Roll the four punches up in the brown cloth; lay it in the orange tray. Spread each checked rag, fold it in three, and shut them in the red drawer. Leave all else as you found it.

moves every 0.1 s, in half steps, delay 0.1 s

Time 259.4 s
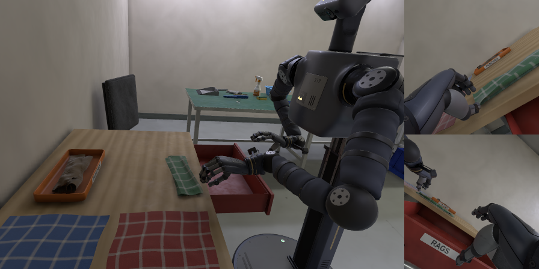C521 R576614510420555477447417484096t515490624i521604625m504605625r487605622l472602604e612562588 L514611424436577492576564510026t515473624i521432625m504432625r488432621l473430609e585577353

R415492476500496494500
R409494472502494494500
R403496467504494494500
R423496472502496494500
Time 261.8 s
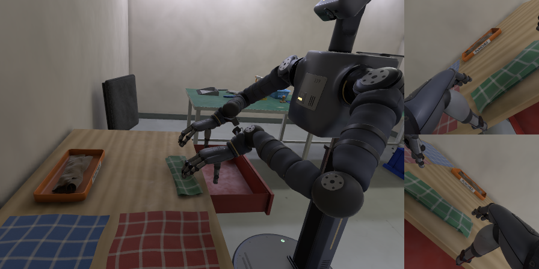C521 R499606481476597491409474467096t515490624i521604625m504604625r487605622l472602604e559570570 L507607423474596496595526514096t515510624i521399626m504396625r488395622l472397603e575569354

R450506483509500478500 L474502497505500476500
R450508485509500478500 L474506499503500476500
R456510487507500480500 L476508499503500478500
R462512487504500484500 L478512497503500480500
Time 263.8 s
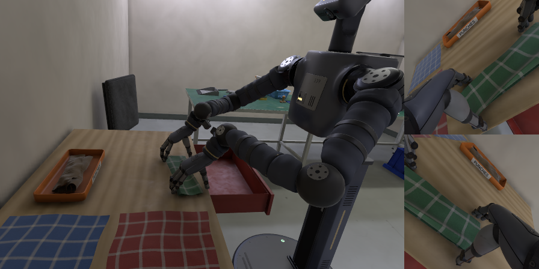C521 R484617476503600501406503466096t515490624i521604625m504604625r487605622l472602604e545571554 L500617423503600500599497514096t515510624i521399626m504396625r488395622l472397603e568567358

R518500502 L512500502500502500500
R518502502 L512500502
R518500504500502500500 L512500500500502500500
R520500505e506496510 L514500500
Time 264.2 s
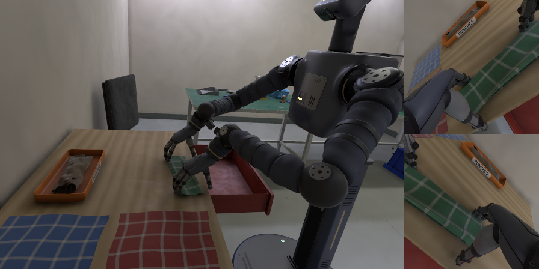C521 R488617476503600501406503467096t515490624i521604625m504604625r487605622l472602604e547572556 L502617423503600500599497513096t515510624i521399626m504396625r488395622l472397603e569567357

R522500507500502500500 L516500502500502500500
R524500507500502500500 L516502504500502500500
R526502505500502500500 L516502504500504502500
R524500505500504502500 L516500502
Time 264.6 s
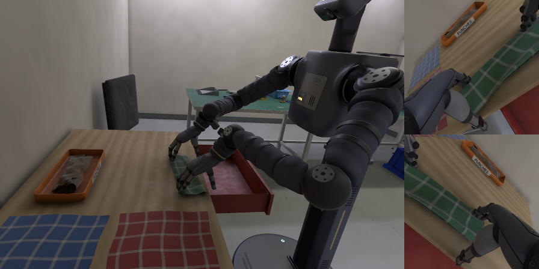C521 R493617478503600501405503469096t515490624i521604625m504605625r487605622l472602604e549572559 L506618424503600500599497511096t515510624i521399626m504395625r488395622l472397603e570567356

R524500505 L516500500500502502500
R522502507500502502500 L516500502
R522502507 L516502502500502502500
R522502505498502502500 L516502502500502504500
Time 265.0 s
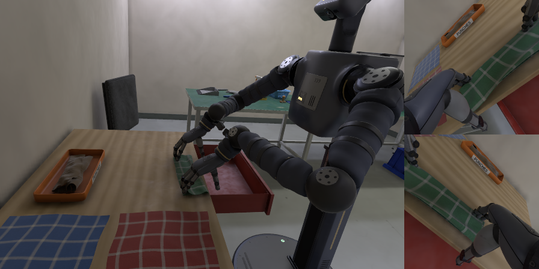C521 R498618479501600501404501471096t515490624i521604625m504605625r487605622l472602604e552572561 L509618424501600500600499509096t515510624i521399626m504395625r488395622l472397603e572568355

R520502505498502504500 L516502502500502504500
R520502505498502506500 L514502502500502506500
R520506505498502506500 L514504502500502508500
R520506505498502508500 L514506502500502508500
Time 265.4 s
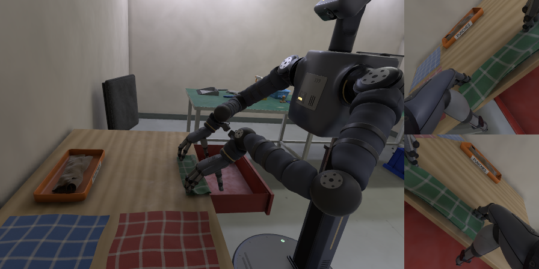C521 R502618480497600499404497472096t515490624i521604625m504605625r487605622l472602604e555573563 L512618425497600500600503508096t515510624i521399626m504395625r488395622l472397603e575569354

R520506505498502510500 L514506502500502508500
R520506505498502510500 L514506502498502510500
R518506504498502510500m500499501 L516506502498502512500m501501500
R516506504498502510500 L514506502500502510500
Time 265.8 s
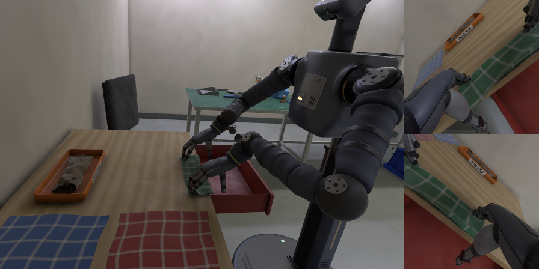C521 R506619481490599497404490474096t515490624i521604625m504605625r487605622l472602604e560575566 L515619425490599499599510506096t515510624i521399626m504395625r488395622l472397603e578571353

R510502502 L508504500
Rm501499500 L502502500500500502500
L500500500i500497499
hold
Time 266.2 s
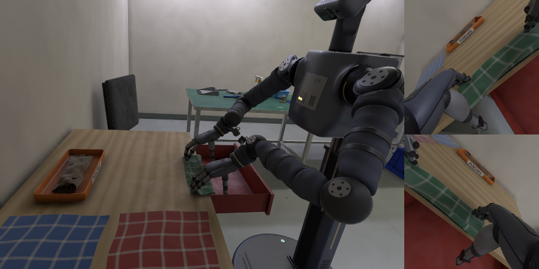C521 R508620481486599496404486474096t515490624i521604625m504605625r487605622l472602604e562576567 L517620425486599499599514505096t515510624i521399626m504395625r488395622l472397603e580572352

Rt500503501i500494501m500496500r500497500l500496502 Lt500493501i500501500m500504500r500504500l500503502
R500502500500500504500t500511501i500486501m500488500r500489500l500490505 L500502500500500504500t500485501i500510500m500512500r500512500l500509504
R502504500498500508500t500513500i500487500m500488500r500489500l500490505 L500502500500500506500m500512500r500512500l500509504
R502504500498500508500t500511500i500489500m500488500r500489500l500488503 L502504500500500508500t500489500i500507499m500512500r500512500l500507503
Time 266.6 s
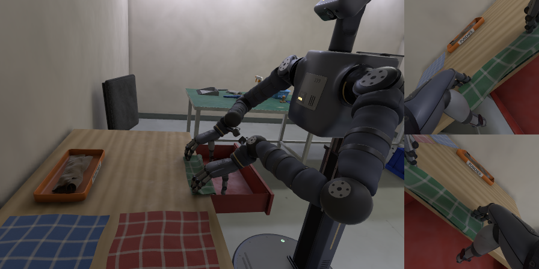C521 R507620481484599496405484474085t515497625i521595626m504597625r487598622l472594607e563576567 L516620426484599499599516505082t515500625i521404627m504402625r488403622l472403606e580572352

R502506500498500506500t500509499i500489500m500488500r500489500l500488501e504498506 L502506502500500508500t500490499i500509499m500512500r500512500l500508503e502502498
R502506500498500508500t500512500i500487500m500488500r500489500l500494500 L500504502500500508500t500488500i500511500m500512500r500512500l500511502
R500506500498500508500t500512500i500489500m500488500r500489500l500496500 L500506500500500508500t500494500i500512500m500512500r500511500l500509501
R502506500498500506500t500502500i500499500m500499500r500494500l500501500 L502506500500500508500t500496500i501505500m500510500r500505500
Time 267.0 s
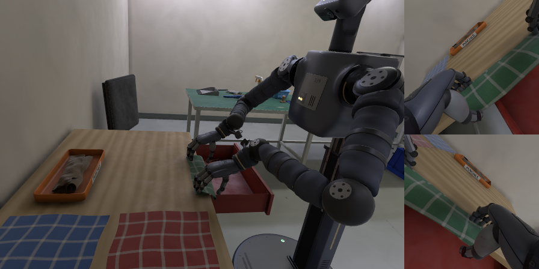C521 R507620481477597494406477475059t515510624i521583625m504585625r487584622l473582609e564576568 L516620426477597499597523505057t515487624i521416625m504414625r488418622l472415610e581573352

R502508500498500506500t500505500i500498500m500498500r500495500l500497500 L502506500500500508500t500498500i500505500m500505500r500503500l500504500
R502508500498500508500t500503500i500496500m500495500r500497500 L500508500500500508500t500497500i500504500m499505500
R500506498498500508500m500495500 L500508500500500508500t500499500i500501500m500501500r500503500l500505500
R500506498498500508500m500495500 L500506500500500506500t500494499i500504499m500503500r500504500l500504500
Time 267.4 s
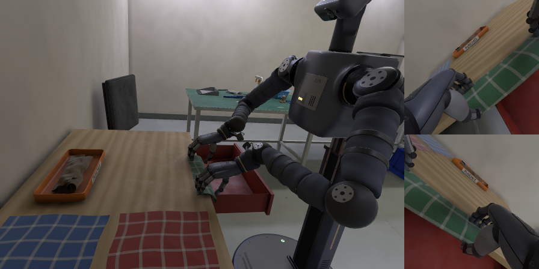C521 R507620481472596493408471475051t515515624i521581625m504583625r487579622l473580609e567577569 L516620426471596499595529505049t515484624i521421625m504419625r488422622l472419609e583574352

R502506500498500508500t500501500i500499500m499500500r500497500l500497500 L500506500500500506500t500500499i500501500m500500501r500502500l500502500
R502506500498500506500t500506500i500497500m500499500r500496500 L500506500500500508500t500495500i500504500m500502500r500502500l500502500
R500506498498500506500t500501500i500499500l500497500 L500506500500500508500t501491499i500506500m500504500r500502500l500502500
R500506498498500508500t500505500i500496500m500497500l500498500 L500504500500500508500t501489498i500507499
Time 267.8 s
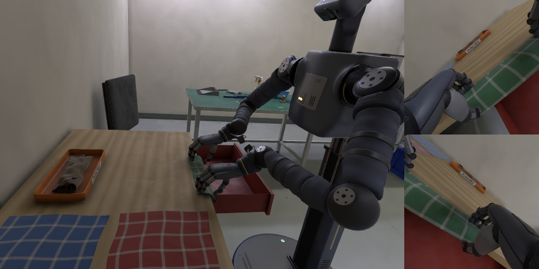C521 R507621481466594491410465476047t515518624i521579626m504581625r487576622l473577609e569578569 L516621426465594498593535505045t515482624i521423625m504420625r488425622l472423609e585575352

R500504498498500508500t500508498i500493499m500496499r500497500l500497500 L500504502500500508500t500493499m500504500r500503500l500503500
R500504500498500510500t500506499i500495499m500497500 L500504500500500510500t500499500m500503500r500504500l500504500
R500504500496500512500t500502500m500497500r500497500l500497500 L500504500500500512500t499502501i500503500
R500504500496500512500r500497500 L500504500500498514500t499503501
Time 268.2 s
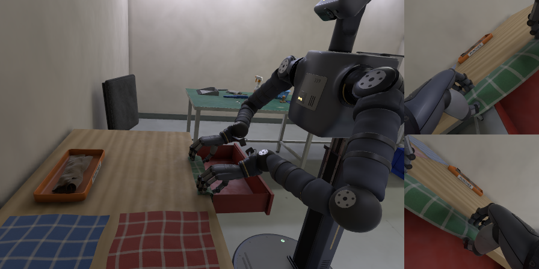C521 R507621481458590489413457477035t515525623i521574625m504577625r487572622l473574609e571579569 L515621426457590498590543505031t516472623i521428625m504424625r488429622l472427609e587577353

R502502500496500514500t500498500i500498500l500498500 L500504500498498516500t500503501i500501501m500501500r500502500l501502500
R502500500495500520500m500499500l500498500 L502500500497500520500e508508502
R502498500493500524500r500498500 L502498500499500522500m500501500r500502500l500502500
R502498500493500526500t500499500 L502498500499500524500t500501500i500501500m500501500l500502500
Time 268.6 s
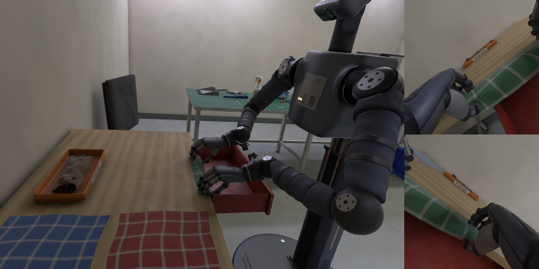C521 R507621480447584486419445478035t515524624i521572625m504575625r487570622l473572609e576581569 L515621426445584497583555504033t515475624i521429626m504425625r488431622l473429609e589579353

R502498500493500526500 L504498502499500526500r500502500
R504498500493500524500t500494501i500505501m500502501r500508500l500508500e514506496 L504496502499500526500m500501500
R504498500493500522500t500494501 L504498500499500524500
R504498500493500520500m500501500 L504500500497500522500
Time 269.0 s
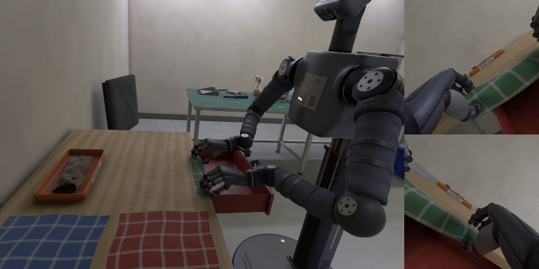C521 R507620480434573482429432481037t515522624i521573625m504576625r487570622l473573609e580583569 L515620426432573496573568504033t515476624i521430626m504426625r488433622l472431609e592581355

R506500500495500520500i500501500 L506498500497500520500
R508500502495500520500t500499500 L506498500499500520500
R508500500496500518500 L506500502499500520500
R506500500496500512500 L504500502
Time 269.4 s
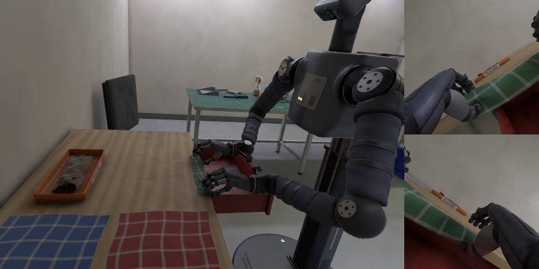C521 R508619480423560479442420484044t515517625i521577626m504576625r487577622l473579609e583585568 L516619426420560496560580503033t515477624i521430626m504427625r488434622l473431609e594584356

hold
L500500500500500500500
hold
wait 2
R498500500502500492500t500506500i500494500m500495500r500494500l499495500 L500502498500500494500t500498500i500501500
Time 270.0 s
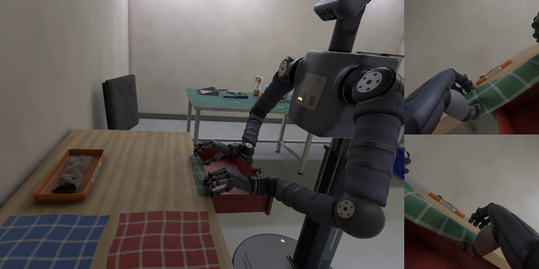C521 R508619480421557479445418485045t515517625i521577626m504576625r487577622l473579609e584586567 L517619426418557495557582503033t515477624i521430626m504427625r488434622l473431609e595585357

R498500500504500482500 L500502500500500490500t500494499i500503499m500502500e494492494
R498500500507500480500i500494500m500495500r500494499l500495500 L500502500500500488500t500489498i500506499m500503500e492492494
R498502498507500480500t500502500i500498500m500499500r500494499l500494500 L500502500500500488500t501487497i500507498m500504499l500501500
R500504498507500480500t500506499i500496499m500498500r500495500l500493500 L500500500500500488500t501490498i500506499m500504499r500501500l500502500
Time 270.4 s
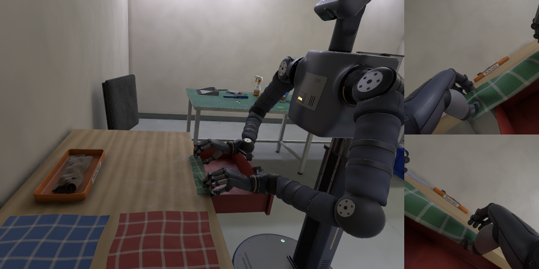C521 R508620480428567481436426483033t515523625i521571626m504571625r487570622l472574609e583584568 L517620426423563496563577503023t515469623i521434625m504429625r488434622l473431609e594583356

R500502500505500480500t500502500i500498500m500499500r500496500 L500500500500500488500t501492498i500504499r500502500l500503500
R498502500505500480500t500507498i500495499m500498499r500497500l500496500 L500502500500500486500i500503500m500503500r500503500
R496502500505500480500t500499500i500501500m500499500r500503500l500504500 L500502502502500488500t500495499m500503500l500502500
Rr500504500 Li500503500r500502500l500502500
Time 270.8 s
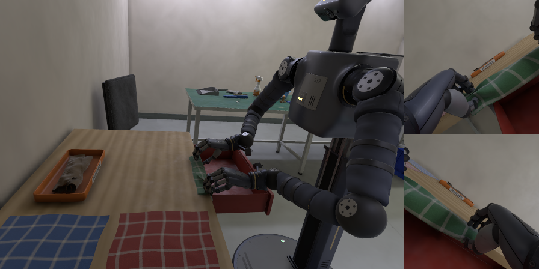C521 R508621480439578484425437480026t515527624i521567625m504570625r487565621l472567609e581583569 L517621427429570496570571504011t516462621i521439624m504433624r488436622l472434609e594583355

R500500500502500496500l500504500 L500502500500500498500t500496499m500502500r500502500l500502500
Lt500495499i500504499m500502500r500503500l500502500
Li500504499m500502500l500502500
Ll500502500
Li500504499m500501500r500502500l500502500
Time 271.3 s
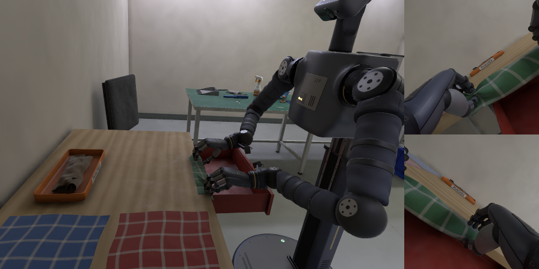C521 R508621480442580485423440479029t515525624i521569625m504570625r487570622l472572609e580583569 L518621427430572496572570504008t516461622i521439624m504436624r488439622l472437609e594582355

Rt500497500i500502500m500502500r500502500l500502500 L498500500t500498499
R500500500500500494500t500489500i500510500m500510500r500510500l500510500 L496498498500500490500
R502498500504500486500t500482500i500518500m500516500r500517500l501515500 L494494498501500476500t500498500
R504496502507500480500m500515500r500515500 L494492500501500468500
R504498502507500478500 L494490500501500466500i500502500e474480491
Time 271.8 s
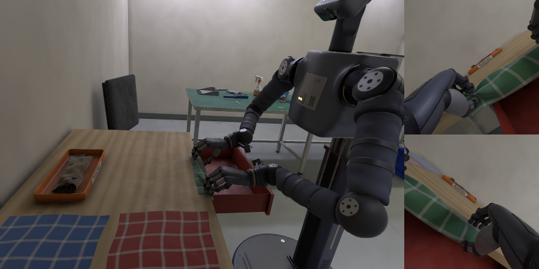C521 R508621480446583486420444479048t515516624i521578625m504578625r487579622l473581609e579582569 L517620427437577496577563504008t516462622i521441624m504437624r488441622l472439609e593581354

R502496502505500478500 L494490500503500468500m500501500l500501500e470478493
R502496500505500478500r500501500 L492492500503500468500i500501500r500501500
R502496500507500476500e468486499 L492494500501500466500t500497499i500502500l500502500
R504494500507500476500 L492494500501500466500m500501500r500502500
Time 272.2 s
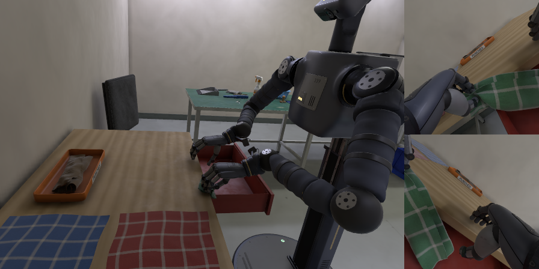C521 R510621481460591489412459477066t515507624i521587625m504587625r487587622l473587609e574580570 L517619427458591498590543505006t516461622i521442624m504437624r488441622l472439609e587577353

R502492500507500474500 L490494500503500466500
R502492500509500472500 L490494500503500466500
R502492500507500474500 L490496500501500468500t500498500
R502492500507500476500 L490498500501500472500i500501500
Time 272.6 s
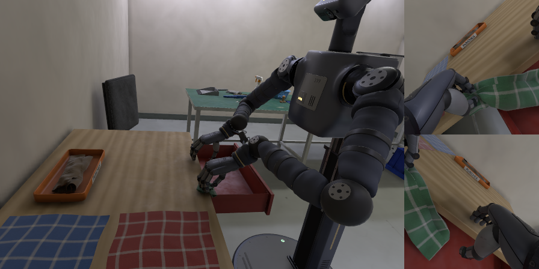C521 R511620481479598495406478475066t515506624i521587625m504587625r487588622l473587609e567577569 L516618427482598499598518505003t516459622i521443624m504438624r488443622l472441609e580573353

R498492500507500480500 L490496500503500480500t500498500l500501500
R496494500504500484500 L490496498500500488500i500502499m500501500r500501500
R492496500502500488500 L490500498500500492500t500497499m500502500
R488496498502500488500 L486500498500500494500l500501500
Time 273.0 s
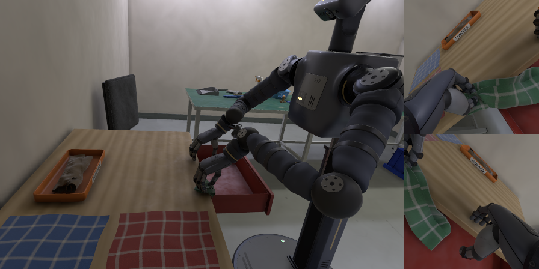C521 R511618481494600499404494474066t515506624i521587625m504587625r487588622l473587609e562576566 L514617426498600500600502505003t516459622i521443624m504439624r488443622l472441609e576570355

R486496498502500490500 L484498498500500494500
R484496498502500490500 L484500498e486490504
R484498498502500492500 L484500498500500496500
R484496498502500494500 L484500498
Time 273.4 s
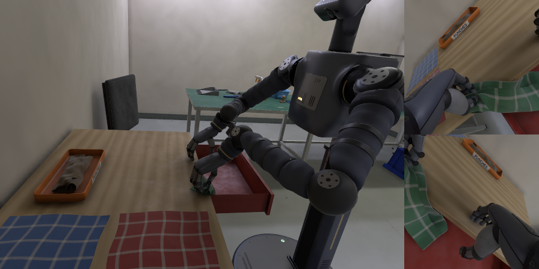C521 R509617481502600500403502474066t515506624i521587625m504587625r487588622l473587609e558575564 L511617426502600500600498505002t516459622i521443624m504440624r488444622l472442609e573569355

R484498498 L482500498
R484498498 L484500498r499501500
R484500498 L484500498
R486500498 L484500498
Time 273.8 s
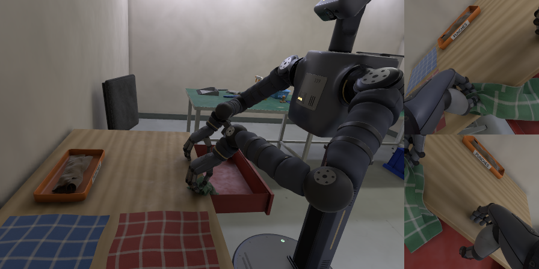C521 R506617480505600501404505474066t515506624i521587625m504587625r487588622l473587609e556575562 L508618425503600500600497505001t516459622i521443624m504440624r488444622l472442609e571568356

R486500498 L484500498
R484500498 L484500498
R484500498 L482500498
R482500498e488492496 L482498496
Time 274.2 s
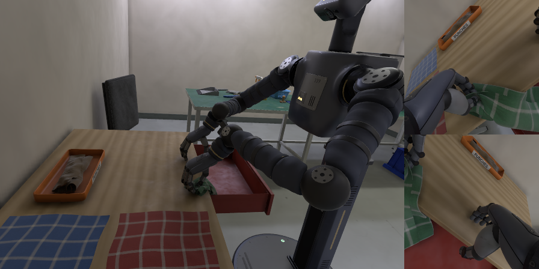C521 R502617480505600501404505474066t515506624i521587625m504587625r487588622l473587609e554575561 L504618425503600500600497505001t516459622i521443624m504440624r487445622l472442609e570568357

R482500498 L482498498
R482498498 L482500498
R488500498 L488500498
L494500498
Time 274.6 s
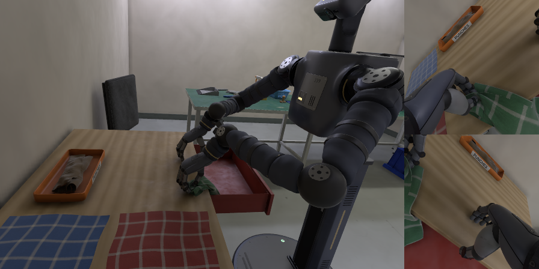C521 R498617479505600501404505474066t515506624i521587625m504587625r487588622l473587609e552574560 L500618424503600500600497505001t516459622i521443624m504440624r487445622l472442609e569567358

hold
hold
hold
hold
L500500500500502502500t500496499i499503500
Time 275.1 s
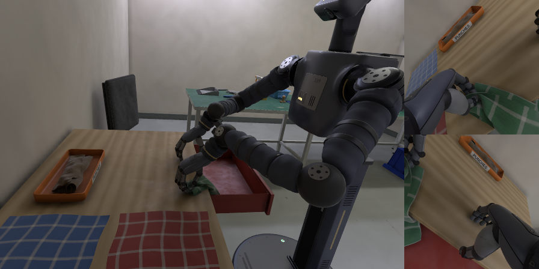C521 R498617479505600501404505474066t515506624i521587625m504587625r487588622l473587609e552574559 L499618424503600500600497505001t516459622i521443624m504440624r487445622l472442609e569567358

L500502500500504502500t500494498i499504499m500501500
L500502498500506502500t500493498i500505499
L498502496500508502500m500502500l500501500
L494500496500510502500r500501500
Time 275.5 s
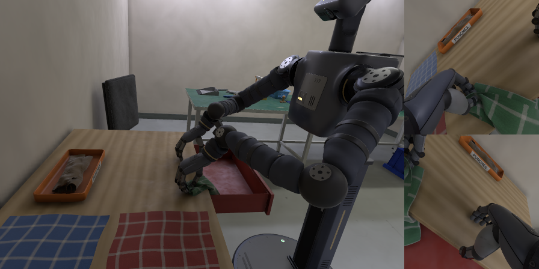C521 R498617479505600501404505474066t515506624i521587625m504587625r487588622l473587609e552574559 L499618424502600500600498502001t515458622i521443625m504441624r487445622l472442609e569567358

L490500496500512502500t501493497i499506498
L486502496500516500500m500502499l501501500
L482500496500522500500r500501500
L476500493500526500500
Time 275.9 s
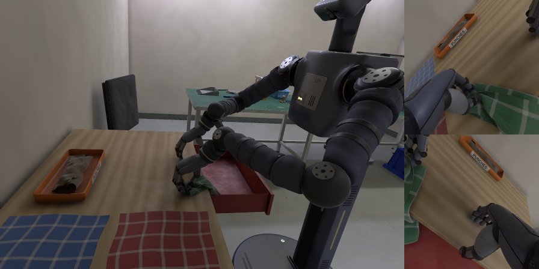C521 R498617479505600501404505474066t515506624i521587625m504587625r487588622l473587609e552574559 L496618423501600500600499491000t515458622i521444625m504442624r487446622l472444609e569566356

L470502493500528500500m500501500e488476492
L466502491500528500500
L464500491500528500500
L464500493502526500500
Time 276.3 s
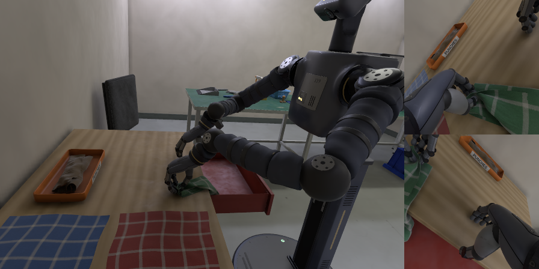C521 R498617479505600501404505474066t515506624i521587625m504587625r487588622l473587609e552574559 L490618421501600499595499470000t515458622i521444625m504443624r487446622l473444609e567561355

L466500493502522500500
L466500493500518500500
L466500495500516502500
L466500495500516502500
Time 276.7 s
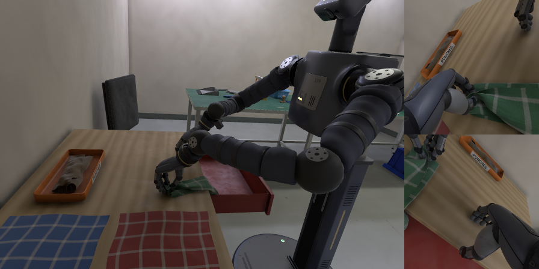C521 R498617479505600501404505474066t515506624i521587625m504587625r487588622l473587609e552574559 L483618420501600500590499456000t515458622i521444625m504443624r487446622l473444609e563558356

L466500493500514500500
L466500495500512500500
L466500495500512500500
L464500495500512500500
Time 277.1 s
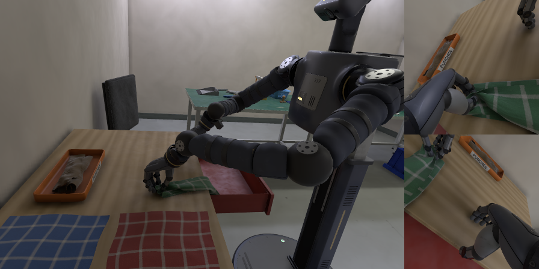C521 R498617479505600501404505474066t515506624i521587625m504587625r487588622l473587609e552574559 L475618419501600500584499446000t515458622i521444625m504443624r487446622l473444609e559556360

L462500495500512502500
L462500495500512502500
L462500495500510500500
L460500493500508500500
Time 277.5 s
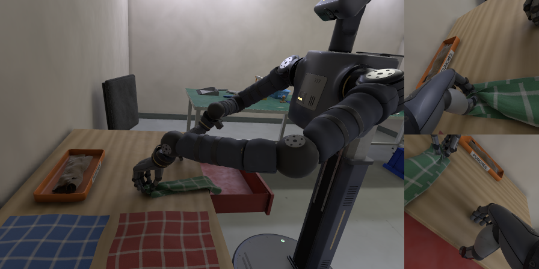C521 R498617479505600501404505474066t515506624i521587625m504587625r487588622l473587609e552574559 L467618418501600500579499439000t515458622i521444625m504443624r487446622l473444609e555555366

L460500493500506500500
L460500495498504500500
L462500497498504502500
L476500497
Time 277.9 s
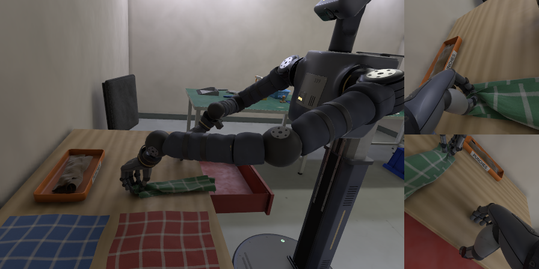C521 R498617479505600501404505474066t515506624i521587625m504587625r487588622l473587609e552574559 L458618416501600499576499435000t515458622i521444625m504443624r487446622l473444609e549554375

L492500498500500500500
hold
hold
hold
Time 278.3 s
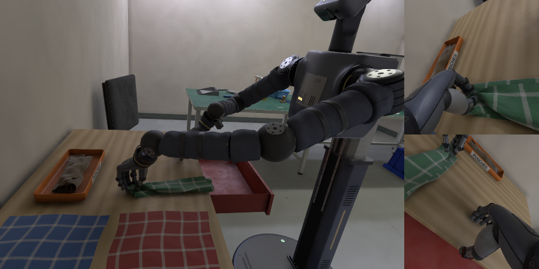C521 R498617479505600501404505474066t515506624i521587625m504587625r487588622l473587609e552574559 L456618416501600499576499435000t515458622i521444625m504443624r487446622l473444609e547554380

hold
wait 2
R500482492t500502500i500498500m500498500r500498500l499501500
R500464484
R501460474500500502500
